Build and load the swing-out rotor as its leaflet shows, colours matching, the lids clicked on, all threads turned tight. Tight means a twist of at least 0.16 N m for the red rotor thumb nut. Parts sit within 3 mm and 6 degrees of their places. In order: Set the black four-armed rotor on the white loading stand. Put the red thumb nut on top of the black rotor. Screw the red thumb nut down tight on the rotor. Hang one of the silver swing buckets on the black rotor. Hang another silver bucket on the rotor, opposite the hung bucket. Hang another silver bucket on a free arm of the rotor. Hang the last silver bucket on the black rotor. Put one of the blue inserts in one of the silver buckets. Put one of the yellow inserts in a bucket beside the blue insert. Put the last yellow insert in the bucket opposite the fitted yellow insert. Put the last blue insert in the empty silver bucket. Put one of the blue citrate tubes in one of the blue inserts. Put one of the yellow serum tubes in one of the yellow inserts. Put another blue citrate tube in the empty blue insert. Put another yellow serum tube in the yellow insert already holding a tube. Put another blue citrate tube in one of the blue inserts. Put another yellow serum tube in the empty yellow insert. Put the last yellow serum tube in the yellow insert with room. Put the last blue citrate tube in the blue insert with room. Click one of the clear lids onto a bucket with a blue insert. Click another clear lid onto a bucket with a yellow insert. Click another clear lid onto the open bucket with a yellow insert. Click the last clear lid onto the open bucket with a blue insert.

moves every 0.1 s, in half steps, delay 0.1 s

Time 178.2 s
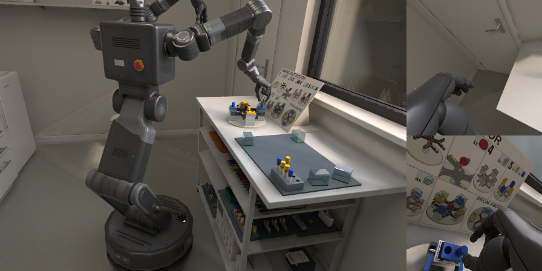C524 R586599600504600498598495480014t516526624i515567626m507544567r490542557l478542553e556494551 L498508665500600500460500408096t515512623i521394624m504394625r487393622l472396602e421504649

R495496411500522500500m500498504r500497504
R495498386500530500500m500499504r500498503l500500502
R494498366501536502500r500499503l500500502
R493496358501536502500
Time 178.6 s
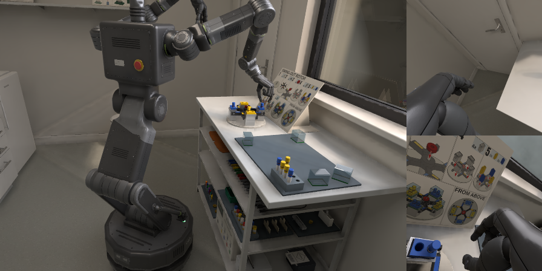C524 R586598581504600497593496464014t515526624i515568626m507542572r490539563l478540558e557493535 L498508665500600500460500408096t515512623i521394624m504394625r487393622l472396602e421504649

R491498354501538502500m499501501e482478417
R491498354500538500500r500501501l501499501e472464440
R493496355498538501500m500501501r500501501e467456456
R493496355498538501500m500501502r500501501e466458464
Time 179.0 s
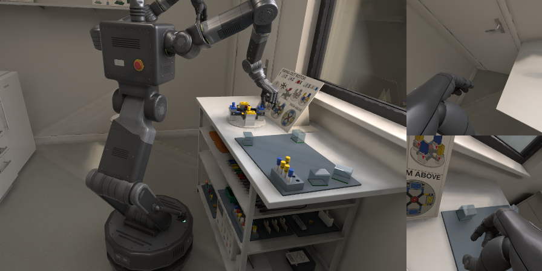C524 R585598549501600498579498439014t515526624i515568626m506543573r490540565l479539560e552487521 L497508664500600500460500408096t515512623i521394624m504394625r487393622l472396602e421504649

R495494354500540500500e467460470
R496496352500540500500e469466475
R494496352500538500500e473472478
R493496353500538500500e477480482
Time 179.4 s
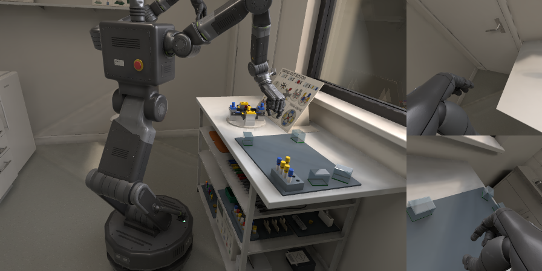C524 R584598523500600499562499422015t515526624i515568626m506543574r490540566l479539560e546480515 L497508664500600500460500408096t515512623i521394624m504394625r487393622l472396602e421504649

R494498352500538500500
R493504355500538500500
R493510355500538500500
R493518358500538500500
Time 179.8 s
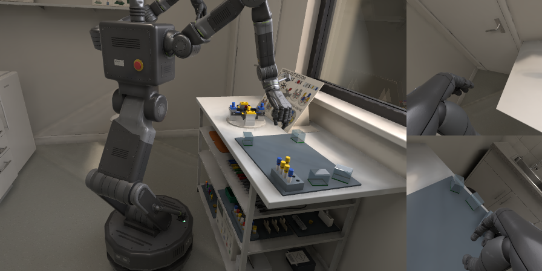C524 R583600490500600500537500407015t515526624i515568626m506543574r490540566l479539560e544479511 L497508664500600500460500408096t515512623i521394624m504394625r487393622l472396602e421504649

R493524360500536500500
R494526373500534500500
R495524397498528501500
R497520428498520501500
